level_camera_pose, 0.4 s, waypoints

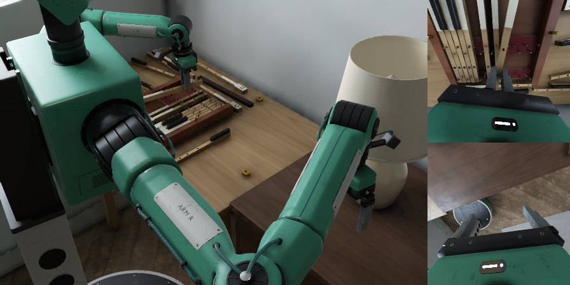R 217 765 762, 0 100 0, 49 0 -87, 110. L -148 951 1571, 0 100 1, -46 0 89, 11. Base. Camera 1824, -3 61 79, 100 5 0
R554691440500600500549500413110 L463738643500600501454500589011 B500500500

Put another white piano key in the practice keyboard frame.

L460741648500600501437499578000
